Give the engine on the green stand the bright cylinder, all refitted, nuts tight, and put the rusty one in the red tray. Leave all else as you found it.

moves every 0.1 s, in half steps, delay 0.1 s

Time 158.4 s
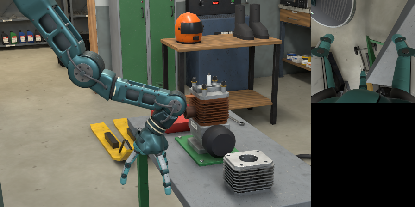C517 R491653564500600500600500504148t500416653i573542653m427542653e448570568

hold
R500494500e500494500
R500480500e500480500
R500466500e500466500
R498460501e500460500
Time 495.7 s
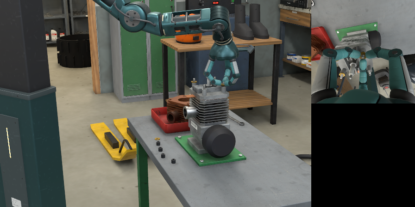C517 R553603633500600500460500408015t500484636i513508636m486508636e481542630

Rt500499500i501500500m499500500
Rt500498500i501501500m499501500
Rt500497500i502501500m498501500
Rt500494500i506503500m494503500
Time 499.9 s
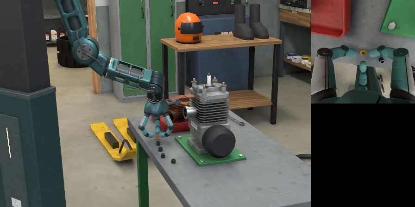C517 R495660667500600500495500400031t500476636i521512636m479512636e437570644

R500516500
R500510500
hold
Rt500500501i501500501
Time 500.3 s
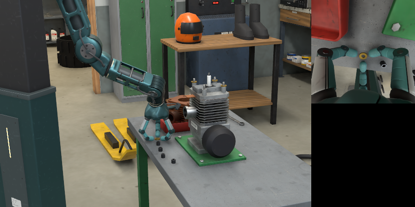C517 R495664667500600500495500400031t500476636i521512636m479512636e439570644

Rt500506501i496498501m504498501
hold
Ri496497500m504498500
Rt500504500i495497500m505497500
Ri495497500
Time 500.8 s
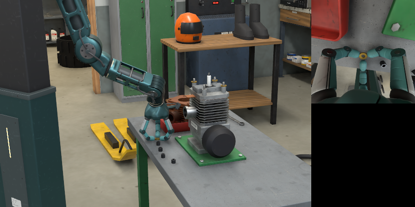C517 R495663667500600500495500400022t500481637i517510637m483510637e439570644

Rt500504500i495497500m504497500
Rt500504500i495497500m505497500
Rt500501498i498499498m502499498
Rt500502497i495497496m505497496
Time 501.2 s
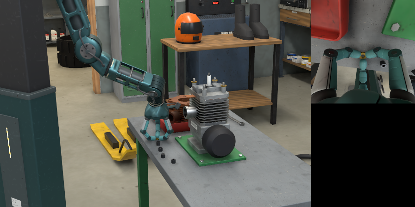C517 R495663667500600500495500400015t500484637i513508638m486508638e439570644

hold
Ri496498497
hold
hold
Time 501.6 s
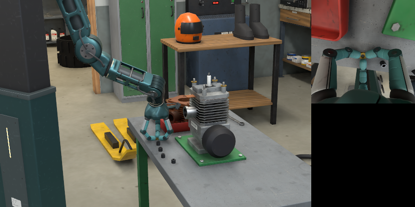C517 R495663667500600500495500400015t500484636i513508637m486508637e439570644

R500490500
R500480500
R502474499500502500500
R503468498500504500500
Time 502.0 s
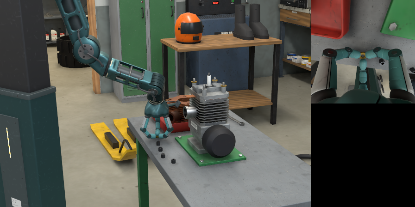C517 R495661666500600500495500400015t500484636i513508637m486508637e438570644

R512452493502508499500
R518436487504514500500
R527420482504518500500
R532410479504520500500
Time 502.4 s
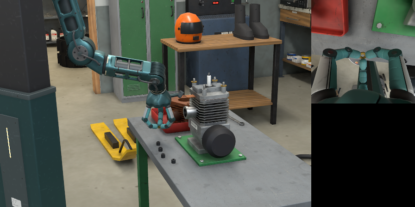C517 R498649665500600502487502401015t500484636i513508637m486508637e433571643

R530408476504522500500
R530408473503522498500
R533410469503522498500
R535410465503522498500
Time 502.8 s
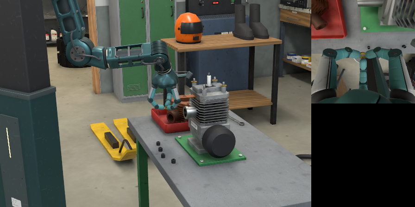C517 R505628659503600505471506405015t500484636i513508637m486508637e432571642

R537414460503524498500
R540420453502526499500
R543426447500526500500
R547432442500528500500
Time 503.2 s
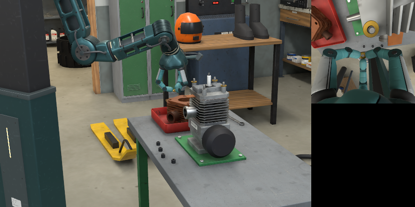C517 R514609649505600507453508412015t500484636i513508637m486508637e438570639

R553442436499530503500
R558450433496530505500
R562464436494530506500
R561476439494532506500
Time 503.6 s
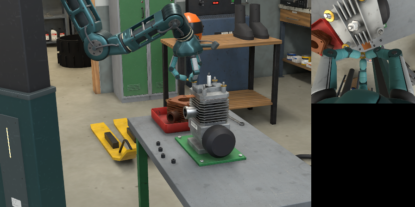C517 R526597635504600504435506425015t500484636i513508637m486508637e450565634

R551492452494528506500
R535502465493520504500
R518504483497510502500
R505502497498504501500
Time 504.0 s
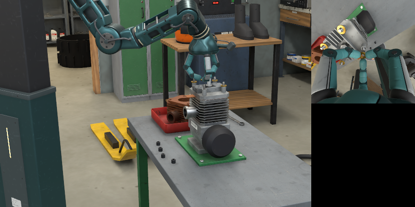C517 R536596626500600500422500438015t500484636i513508637m486508637e461560631

hold
Rt500502499i496497497m505496496
hold
R498508501
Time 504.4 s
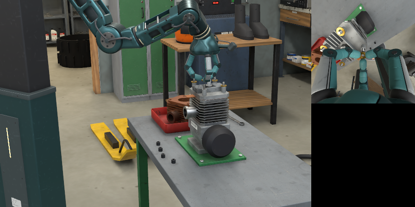C517 R536596626499600500421500438015t500484636i513508637m486508637e462559630

R497518499
R497520499
R498514501
R498512501
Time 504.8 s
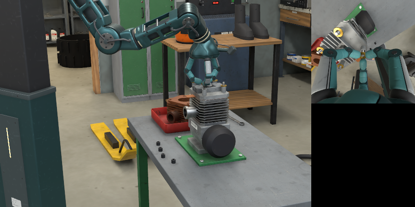C517 R535599626499600500421500438015t500484636i513508637m486508637e460560631

R500514500
R500518500
R500516500t500501499i497498497m503497497
R500510500t500501500i499499499m501499499
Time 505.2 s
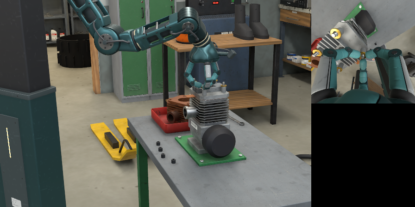C517 R535603626499600500421499438015t500484636i513508637m487508636e460560631

Rt500499500i501500500m499500500
Rt500498500i501501500m499501500
Rt500497500i502501500m498501500
Rt500497500i503502500m497502500
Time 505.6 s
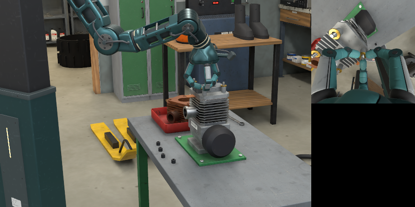C517 R535604626500600500421500438017t500482636i514508636m486508636e459560631

Rt500494500i507504500m493504500
hold
hold
hold
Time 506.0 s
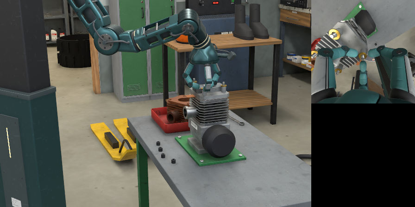C517 R535604626499600500421500438031t500476636i520512636m480512636e459560631

hold
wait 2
R500486500
R500470500
R500458500
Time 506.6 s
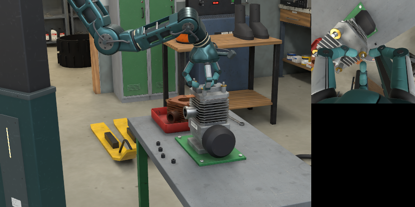C517 R535601626500600500421500438033t500476636i521512636m479512636e460560631

R498454501
R500458500
R500468500500500500500
R500484500
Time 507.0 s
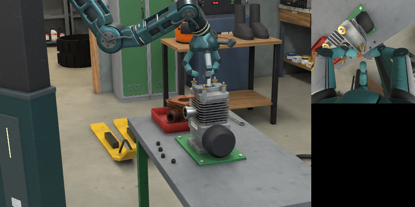C517 R535592626500600500421500438033t500476636i521512636m479512636e462559630

hold
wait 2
Rt500493506i506503506m494503506
Rt500478515i522513516m478512516
Rt500460517i537521517m464521517
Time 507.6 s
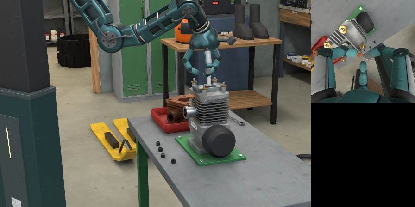C517 R535591626500600500421500438036t500474638i522513638m477513638e462558630

Rt500456509i542524508m458524508
Rt500464501i531518500m469518500
Rt500480498
hold
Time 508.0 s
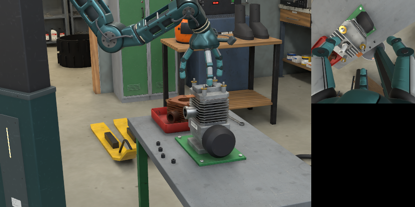C517 R535591626500600500421500438138t500424654i567539654m433539654e462558630

hold
hold
R491486505501502495500t500506500i498499500m503498500
R481476511503504489500t500513500i493496500m508496500
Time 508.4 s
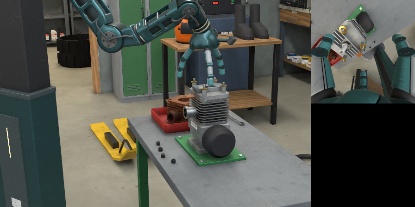C517 R535591626500600500421500438148t500416653i573542653m427542652e462558630

R472476516505502488500i490494500m510494500
R470484520505502488500t500508500i490494500m510494500
R470494524504500491500t500505500i491495500m510494500
R471504529503500494500t500504500i491495500m510494500
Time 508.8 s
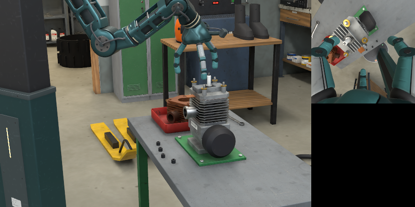C517 R531586629509600503420509440127t500429653i563536653m438536653e456563632

R472510531501500495500t500505500i490495500m510494500
R472514528500498496500t500506500i490495500m510494500
R473516525501498497500t500507500i490494500m510494500
R473518525501498497500t500508500i490494500m510494500
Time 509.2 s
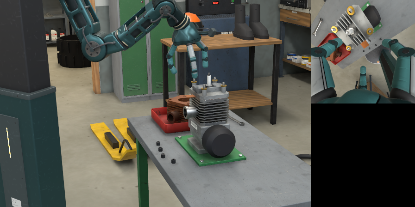C517 R524588635514599504421513440104t500436653i551530653m450529653e447567635

R473520525501498497500t500508500i490494500m510494500
R475522524501496497500t500508500i490494500m510494500
R476524523t500508500i490494500m510494500
R476524523500498500500t500509500i489494500m511494500
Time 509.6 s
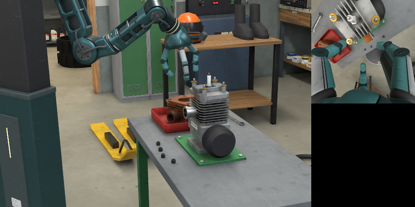C517 R519592641516599504423515438078t500446653i539523653m463522653e439570638

R475526521500496500500t500512500i489494500m511494500
R477528520t500512500i489494500m511494500
R478528518500498500500t500513500i489493500m510494500
R478530518499496503500t500513499i495497499m505497499
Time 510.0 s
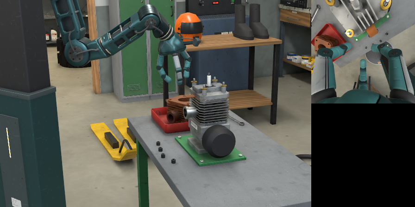C517 R513598645516599505424515437050t500460653i526515653m475514653e431572640

R479532515t500514499i495497499m504498499
R480532514500498500500t500505499
R480532514500496500500t500502499i493496498m507496498
R479534512499496503500t500502500i499499500m501500500
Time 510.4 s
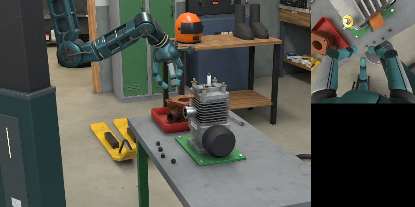C517 R509605649515599505425514435029t500475652i519511652m482511652e425573641

R479534512499496503500t500504501
R481534511
R483536510499498503500t500501500i499500500m501500500
R482536508499496503500t500504498i494497498m505497498
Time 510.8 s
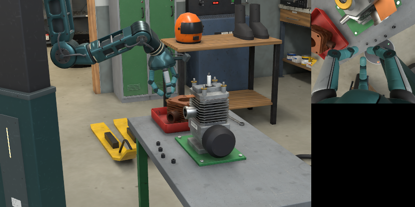C517 R504613652513599505427513433025t500478653i517510652m483510652e420573642

R483536507499496503500t500502500i500500501m499500501
R485536506499496503500i502501501m498501501
R487538505499496503500
R486538504499496503500
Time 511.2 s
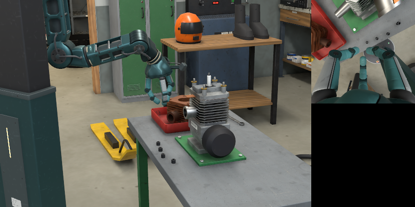C517 R501621653511599504429511431022t500480652i516509652m484509652e416573642

R488538503499498503500
R489540502498498504500
R491540501498498504500
R496540500498498504500
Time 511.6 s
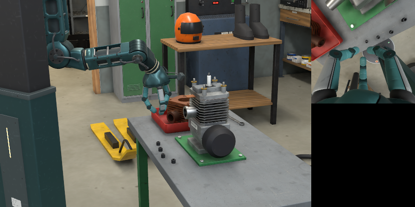C517 R498630654508600503430508429024t500480653i517510653m483510652e415573642

R497540499
R498540497499498503500
R498540497499498505500
R498538497
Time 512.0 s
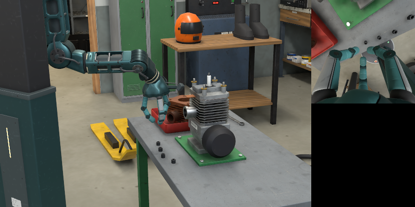C517 R497639653505600502431505428024t500480653i517510653m483510652e416573642

R498540497498500504500
R500540496498500504500
R500538496498498504500
R500534496
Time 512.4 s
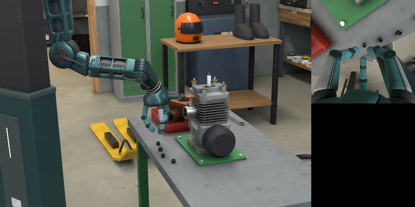C517 R496648653502600501431502428024t500480653i517510653m483510652e419573642

R501520497499500503500
hold
hold
hold
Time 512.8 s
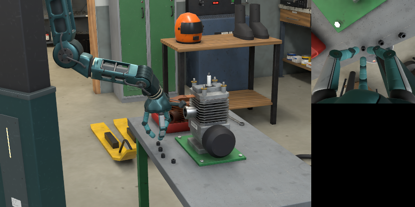C517 R497652652500600500431500427024t500480653i517510653m483510652e422573642

R497514499
R497526499
R500530500
R500526500
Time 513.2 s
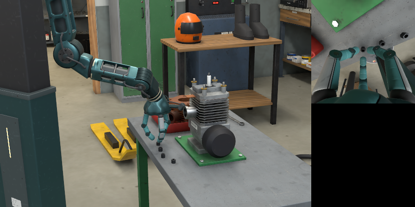C517 R496655652500600500431500427024t500480653i517510653m483510652e423573642

R500516500
hold
hold
Rt500503500i497499500m502499500
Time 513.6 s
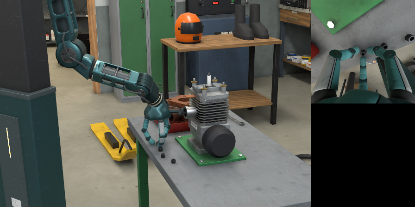C517 R496659652500600500431500427024t500480653i517510653m483510652e425573642

Rt500505500i496497500m504498500
Rt500505500i495497500
Rt500505500i495497500m504498500
Rt500505500i495497500m504498500
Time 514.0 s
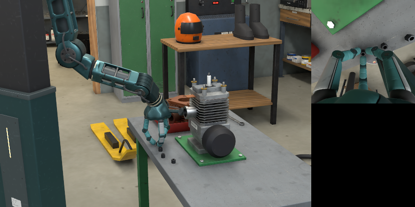C517 R496659652500600500431500427015t500485653i513508653m486508652e425573642

Rt500505500i495497500m504498500
Rt500502499i498499499m502499499
Rt500506496i492496495m507496495
Rt500510494i487493491m513493492
